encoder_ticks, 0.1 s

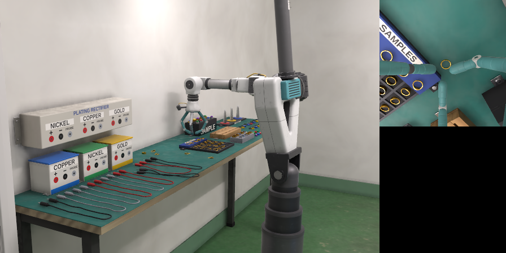R joints 89 47 -81 50 -96 89 -113, 693 -414 17, 0 1 -100, 43 -90 -1, 25, tips 0 -19 168, 16 10 167, -17 10 168. Torso joints 263. Base. Camera -594 1526 542, 55 -81 -19, -83 -56 0
3062,2586,1127,2622,955,3066,764,25,0,-19,168,16,10,167,-17,10,168,263,0,0,2048

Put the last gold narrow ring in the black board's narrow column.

3058,2570,1125,2589,951,3058,717,25,0,-19,168,16,10,167,-17,10,167,263,0,0,2048
